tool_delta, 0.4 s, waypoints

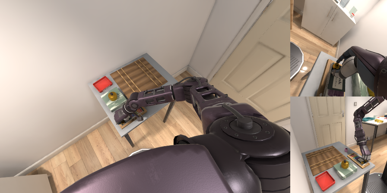R -128 684 217, 1 100 0, -93 1 -36, 13, tips 13 21 104, 13 57 106, 6 36 62, -8 33 54, -18 32 48. Base. Head -22 61. Camera 1508, 0 87 49, 100 0 0

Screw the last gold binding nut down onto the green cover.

R498501499499500427492t500505500i500492500m500500500r499501502l500501502 B500500500
